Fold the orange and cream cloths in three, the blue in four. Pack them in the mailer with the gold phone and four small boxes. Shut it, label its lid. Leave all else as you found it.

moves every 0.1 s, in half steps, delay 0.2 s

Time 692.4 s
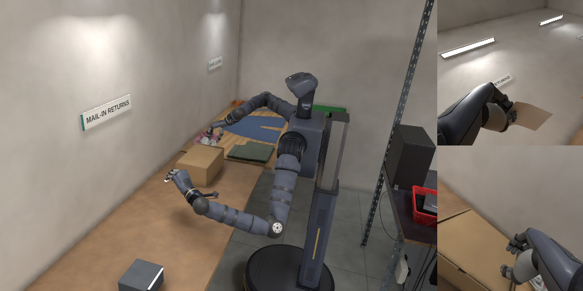C524 R499684678481598505405480524030t515524624i521569625m504570625r488570622l473572609e579637736 L456679560437535569515593467000t515460623i521449626m503450625r487452621l472451609e561710513

L496498586498520504500e458498523
R496500508 L506498586498520504500e464500525
R492500516498500498500 L514500586498520502500
R492500520498502496500 L518500584498520500500
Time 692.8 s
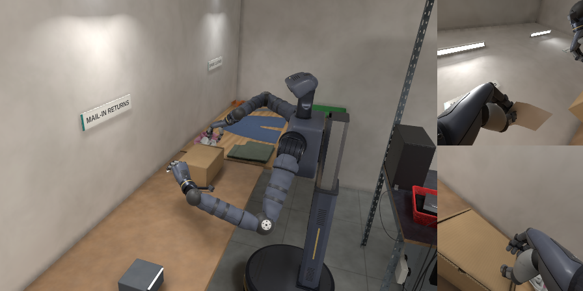C524 R499684678481598505405480524030t515524624i521569625m504570625r488570622l473572609e579637736 L455679577446534577508593464000t515460623i521449626m503450625r487452621l472451609e554710517

R492498520500502494500 L520500584498520500500
R492498518500502494500 L520502584500520500500
R490500518498502496500 L518502584500520500500e471500531
R490500518498502496500 L518502584498518500500
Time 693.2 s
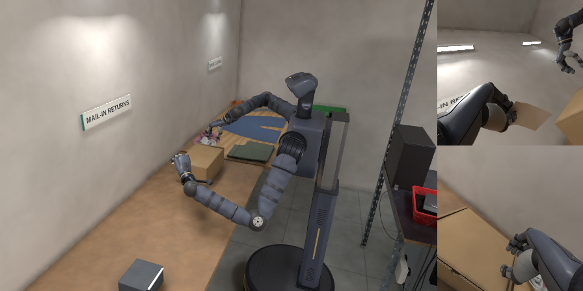C524 R497684682484599504405484525030t515524624i521569625m504570625r488570622l473572609e580637736 L460679598459535584501592462000t515460623i521449626m503450625r487452621l472451609e546711525

R492500520500502496500 L518500584498518500500
R492498518500500496500e502492500 L518500584498520500500
R490500518498500496500e502494500 L518502586498520500500
R490500518498502496500e502494500 L518502586498520500500
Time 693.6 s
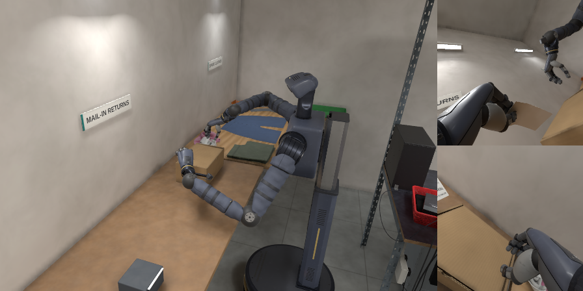C524 R495684686488599504404487527030t515524624i521569625m504570625r488570622l473572609e581636737 L464679617472536589495592461000t515460623i521449626m503450625r487452621l472451609e539710533

R492500518500502496500 L520502584498520500500
R494500514500502496500 L521506574500514500500
R494502510500502496500 L521512566500510500500
R496502508 L523516562500508500500
